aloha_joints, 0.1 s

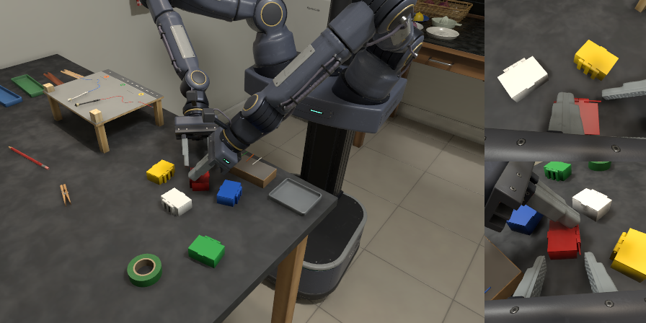R joints 39 63 38 113 -5 -19 108, 539 -90 26, 62 55 -57, 66 -75 0, 50. L joints -6 62 10 89 44 2 89, 597 -54 40, 43 -53 -73, -78 -62 0, 0. Torso joints 497. Camera 1122 426 603, -67 -44 -59, -57 82 2
[-0.111, 1.075, 0.183, 1.556, 0.774, 0.032, 1.549, 0.00, 0.684, 1.100, 0.664, 1.976, -0.088, -0.328, 1.885, 0.45, 0.497]

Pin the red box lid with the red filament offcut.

[-0.113, 1.079, 0.178, 1.555, 0.774, 0.036, 1.550, 0.00, 0.787, 1.176, 0.744, 1.968, -0.211, -0.278, 1.852, 0.45, 0.497]
